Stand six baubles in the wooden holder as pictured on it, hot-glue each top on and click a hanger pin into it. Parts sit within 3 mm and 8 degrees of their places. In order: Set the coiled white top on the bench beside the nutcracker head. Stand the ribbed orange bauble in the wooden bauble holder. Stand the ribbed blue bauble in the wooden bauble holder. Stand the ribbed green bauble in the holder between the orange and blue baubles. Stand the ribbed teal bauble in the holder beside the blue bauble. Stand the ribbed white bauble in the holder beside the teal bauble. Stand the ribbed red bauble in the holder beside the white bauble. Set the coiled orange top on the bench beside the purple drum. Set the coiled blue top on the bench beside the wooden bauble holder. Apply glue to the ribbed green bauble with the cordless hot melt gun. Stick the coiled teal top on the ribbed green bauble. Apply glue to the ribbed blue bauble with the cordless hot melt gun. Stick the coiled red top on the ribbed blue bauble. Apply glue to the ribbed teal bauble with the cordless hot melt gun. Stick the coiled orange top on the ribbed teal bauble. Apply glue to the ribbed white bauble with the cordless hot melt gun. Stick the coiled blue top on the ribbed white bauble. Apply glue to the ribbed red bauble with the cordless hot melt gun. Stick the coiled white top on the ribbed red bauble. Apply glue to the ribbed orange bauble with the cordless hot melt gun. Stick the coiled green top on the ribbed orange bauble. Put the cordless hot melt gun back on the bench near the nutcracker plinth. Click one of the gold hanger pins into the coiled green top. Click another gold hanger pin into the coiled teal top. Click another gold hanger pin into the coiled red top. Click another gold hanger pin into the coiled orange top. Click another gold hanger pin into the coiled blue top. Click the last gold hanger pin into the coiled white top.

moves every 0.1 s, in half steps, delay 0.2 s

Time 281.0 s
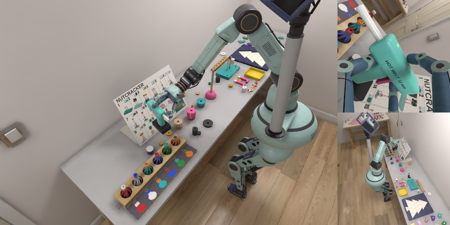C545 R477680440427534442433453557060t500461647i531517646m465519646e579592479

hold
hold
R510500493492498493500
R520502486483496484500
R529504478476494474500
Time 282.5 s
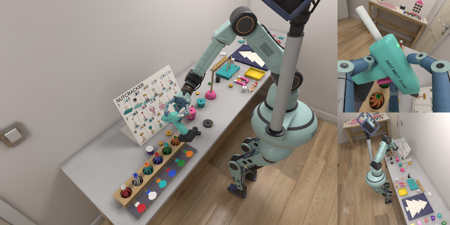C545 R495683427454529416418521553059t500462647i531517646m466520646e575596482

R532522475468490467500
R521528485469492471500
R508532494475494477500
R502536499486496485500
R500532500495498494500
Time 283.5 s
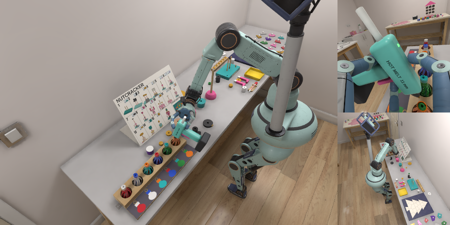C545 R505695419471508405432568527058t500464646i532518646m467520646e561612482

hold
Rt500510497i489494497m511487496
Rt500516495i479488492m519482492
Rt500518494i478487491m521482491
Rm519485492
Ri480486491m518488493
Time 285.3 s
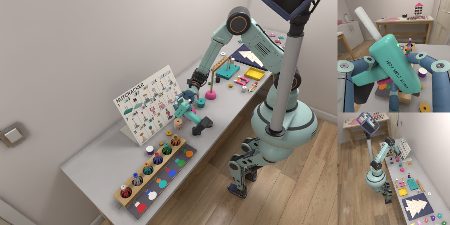C545 R509686447458518411428553544057t500464646i532517646m468520646e574599493

R530482646525518519500i497499499m504494499
R529486645525518519500t500504499
R529490645523518519500i498499499
R530494646523518519500
R530500646525518519500
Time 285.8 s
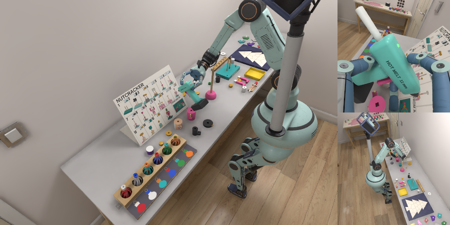C545 R516681482442527423429529564058t500463646i531517646m466520646e591590505

R532504646526518520500
R529510645526518520500
R528518643525520519500
R528528643523520519500
R528534643523520519500
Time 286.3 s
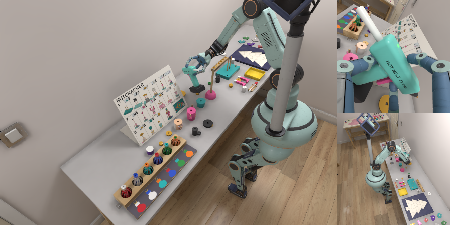C545 R524682526423530443440496580059t500463646i531517646m466519646e600592518

R525544642526520520500
R524550640526520520500
R524554636525520519500
R523554625523518519500
R522554605522516516500i499500500
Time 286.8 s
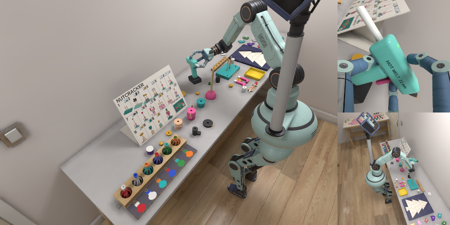C545 R530693564410524464457468584059t500462646i531517646m465519647e604606537

R519552580517514511500
R510544546509510509500i497499499m506496498
R504538516
R500522500i499499500
R499508498
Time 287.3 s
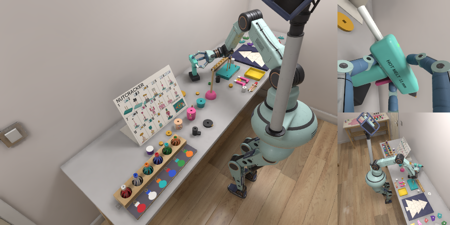C545 R534706586404517477471452583059t500462646i529517645m464518646e607623551

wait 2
R500500500500500500500t500504499m504495499
R500498500t500501500i499500500m501498500
Rt500499500i501501500m499501500
Rt500497500i503502500m497501500
R503500501t500496500i505503500m496502500
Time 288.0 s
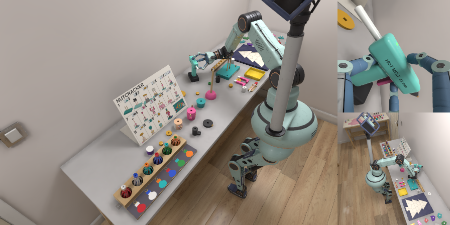C545 R534708586404517477472451583060t500461646i531517646m466520646e607626552

Rt500487500i513508501m488506500
Rt500486500
Rt500491500m494503500
Rt500498500
hold
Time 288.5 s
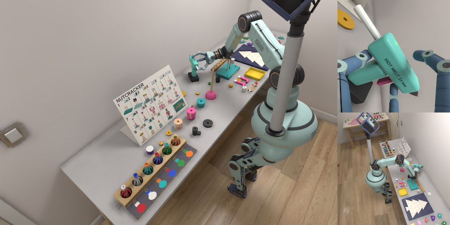C545 R535707586404517477472451583087t500447647i543524647m455527646e607625552

R505500502i501501500
R526504507t500501500
R548508511
R558506513
R556502512
R533500508
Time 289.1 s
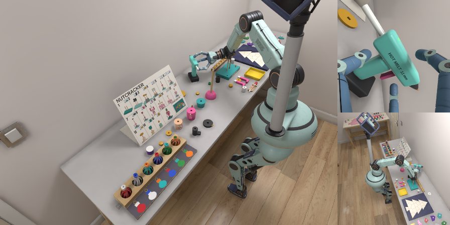C545 R540708588404517477472451583089t500447647i545526647m454527646e610626553

hold
R500500500
hold
R500496500501500497500t500506500i495497500m505497500
R500472500505496488500t500512500i490494500m511494500
R497440499511494478500t500512500i490494500m510494500
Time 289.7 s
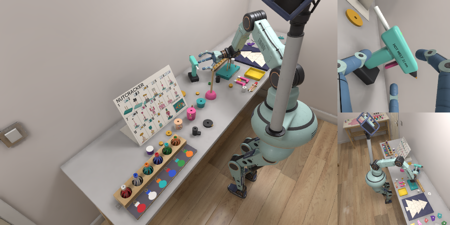C545 R548709589404517477472451583089t500447647i545526647m454527646e615626555

R496414497516490469500t500512500i489494500m510494500
R498400492518488461500t500512500i489494500m510494500
R494402471521488458500t500512500i489494500m510494500
R491418446520488456500t500512500i489494500m510494500
R487466421520486456500t500505500i495497500m509495500
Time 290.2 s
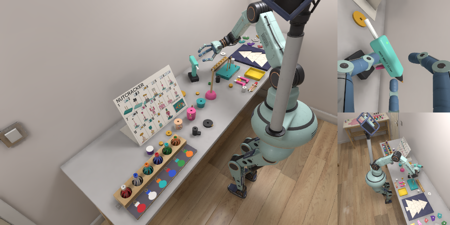C545 R548692588412540474456451575057t500464647i532518647m467519646e615607543

R492516410520486456500t500505500i495497500m504498500
R515542420520486456500t500501500i498499500m501500500
R542552436522486455500t500505498i494496497m504498498
R556562465520486456500t500501500i499499500m500499500
R557576489519486454500t500504499i496497499m504497499
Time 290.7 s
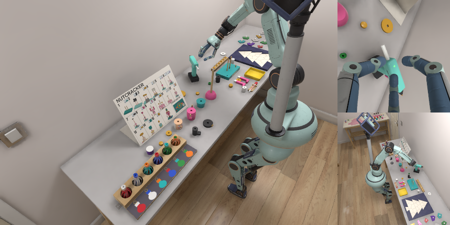C545 R548688569439576478429461559034t500476647i522513647m478513647e612587519

R539592502519488454500t500504499i495497498m505497498
R519600502520488456500t500499501i501501501m500500501
R504598500519488459500t500497501i503502501
R497588499518490464500
R497570499515492472500
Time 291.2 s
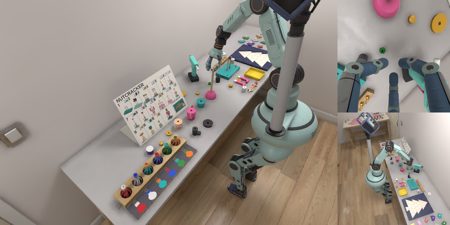C545 R561710565477597490411483543024t500480646i516509645m482510645e606589518

R497550499510494479500
R499526498505496488500
hold
hold
hold
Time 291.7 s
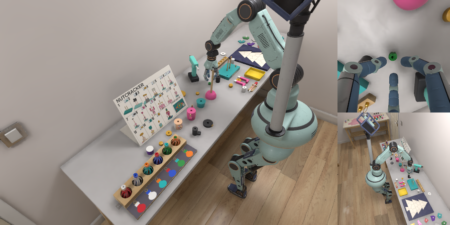C545 R561727565500600500407500536031t500476647i520511646m480512647e595597522

R504526500
R504548500
R503548501
R502538499
R502520499
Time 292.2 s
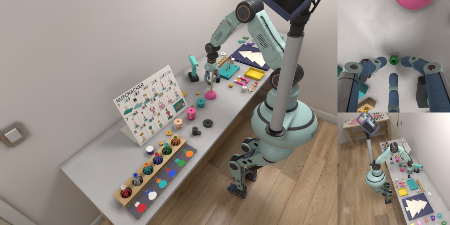C545 R561732565500600500407500536031t500476647i520512647m479512647e594600524

R500506500
hold
hold
Rt500505500i496498500m505497500
hold
Rt500505500i496498500m505497500
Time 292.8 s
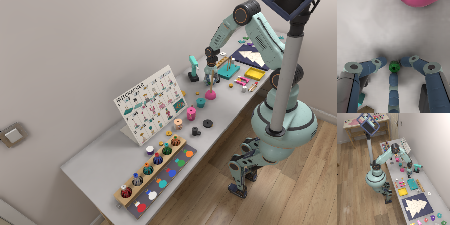C545 R561737565500600500407500536031t500477647i520511647m480512647e592603526

Rt500505500i496498500m505497500
Rt500505500i496498500m505497500
Rt500505500i496497500m505497500
Rt500502499i497498499m504498498
Rt500502498i497498498
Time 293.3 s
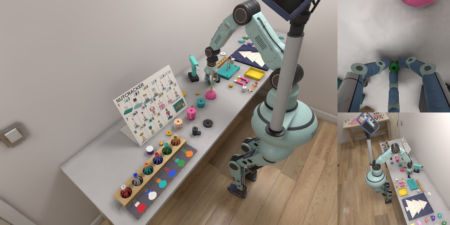C545 R561737565500600500407500536018t500484647i516509647m486508648e592603526

hold
Ri497499498
hold
hold
R498470501
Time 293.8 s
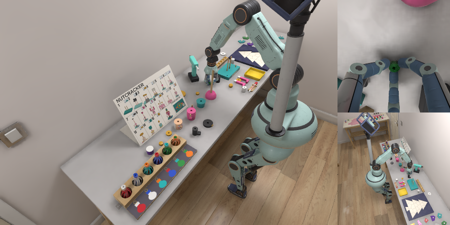C545 R561737565500600500407500536017t500484646i515508647m486508647e592603526

R496436502
R492404502
R487386500
R477374489
R467368474
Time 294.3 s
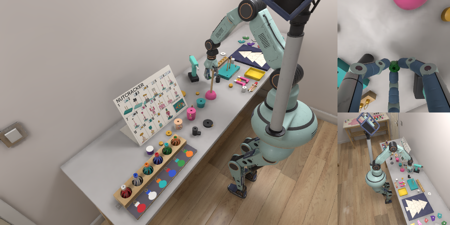C545 R560722566500600501407500536017t500484646i515509646m486508647e596596521

R457380446
R450402420
R441428398
R438454383
R438474374
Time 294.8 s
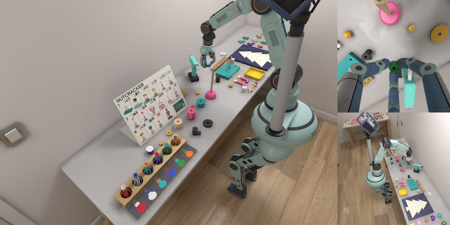C545 R551693555500600501407499536017t500484646i515509646m486508647e604583504

R438486370
R440496369
R443504370m502497499
R443512365
R444518364
